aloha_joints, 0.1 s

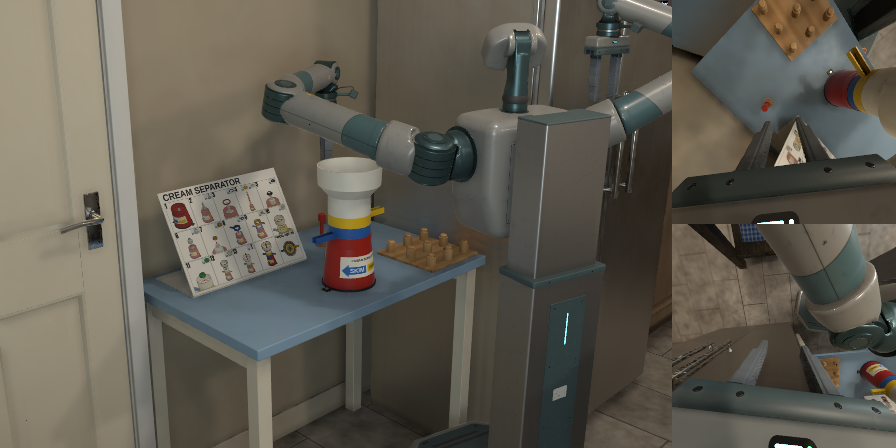R joints 51 135 2 131 154 -108 31, 132 -396 508, 0 0 -100, 0 100 0, 60. L joints 106 34 -95 88 -76 95 -53, 649 195 293, -2 0 -100, -95 31 2, 45. Torso joints 676. Base. Camera -1439 1389 883, 82 -48 -32, -51 -86 0
[1.846, 0.586, -1.656, 1.538, -1.330, 1.660, -0.934, 0.35, 0.893, 2.350, 0.039, 2.290, 2.691, -1.886, 0.541, 0.47, 0.676, 0.000, 0.000, 0.000]

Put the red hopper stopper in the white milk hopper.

[1.761, 0.523, -1.697, 1.427, -1.401, 1.575, -0.932, 0.35, 0.894, 2.350, 0.038, 2.289, 2.692, -1.886, 0.541, 0.47, 0.676, 0.000, 0.000, 0.000]
